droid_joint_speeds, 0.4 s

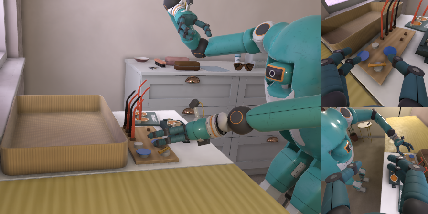R joints 64 63 -2 107 134 -90 51, 401 -150 334, -24 87 -44, 97 24 -5, 59, tips 0 -39 145, 12 38 146, -12 38 146. L joints 63 78 -62 107 -130 6 -75, 596 191 66, 66 -62 -43, -73 -66 -17, 72, tips 0 40 145, 12 -59 145, -12 -39 146. Torso joints 415. Base. Camera 857 1116 432, -24 -93 -28, -97 23 7

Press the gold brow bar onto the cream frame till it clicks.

[0.00, 0.00, 0.00, 0.00, 0.00, 0.00, 0.00, 0.52, 0.000, 0.000, 0.000, 0.000, 0.000, 0.000, 0.000, 0.000, 0.000, 0.00, 0.00, 0.00, 0.00, 0.00, 0.00, 0.00, 0.38, 0.000, 0.000, 0.000, 0.000, -0.023, -0.007, 0.000, 0.000, 0.000, 0.000, 0.000, 0.000, 0.000]
